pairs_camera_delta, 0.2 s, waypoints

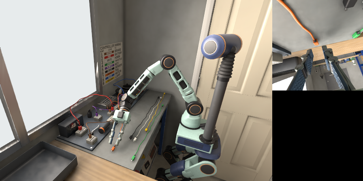R -125 292 893, -25 83 -50, 96 14 -24, 29. Base. Camera 678, 3 -91 -40

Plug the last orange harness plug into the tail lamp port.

position x=-3 y=+13 z=+2 rotation rx=+0.4 ry=-0.1 rz=+0.3 grip=-7 | base forward=+0 left=+0 turn_left=+0.0
